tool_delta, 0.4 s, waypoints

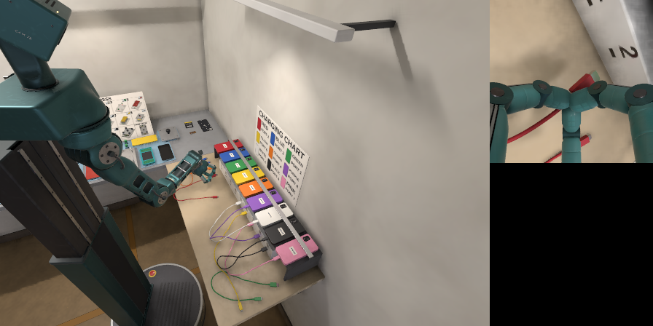R -157 960 954, 49 84 22, 74 -27 -61, 0, tips 0 -9 137, 5 3 135, -8 5 137. Base. Camera 1016, 2 67 75, 100 -3 0

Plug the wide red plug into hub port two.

R514516539500500500505t500516487i484490484m520488480 B500500500
